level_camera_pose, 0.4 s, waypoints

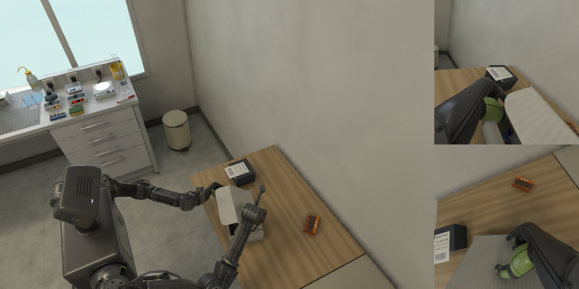R 89 1102 675, -41 63 65, 81 59 -7, 40, tips 15 9 125, 15 84 125, 6 44 74, -10 40 66, -21 39 59. L -7 1150 789, 90 42 -8, -8 0 -100, 0, tips 17 -39 124, 18 -52 125, 7 -45 63, -10 -43 56, -22 -42 51. Base. Camera 2106, -4 71 70, 100 5 0
R522775419459563565581559493040t500500500i500500500m500500500r500500500l500500500 L498788447590542492492500400000t500500500i500500500m500500500r500500500l500500500 B500500500

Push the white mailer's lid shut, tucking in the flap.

R522781420459563566580559493041i500501500m500500499 L498788447590543493493500400000t500497499i501502499r500501500
